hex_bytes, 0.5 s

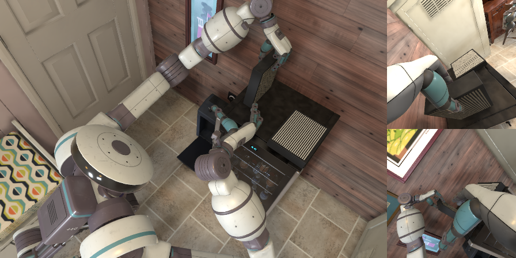R 158 797 609, -12 15 98, 99 10 11, 119, tips 21 -14 152, 30 130 154, 6 130 155. L 338 840 864, 3 100 -1, -77 3 64, 35, tips 21 -4 154, 25 -64 154, 8 -56 78. Camera 1815, 1 84 55, 100 -2 0

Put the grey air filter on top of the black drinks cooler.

8008007FF80080080000080080080080080080080080080080880B91682B7FD7FFD4A800800800800800800800800800
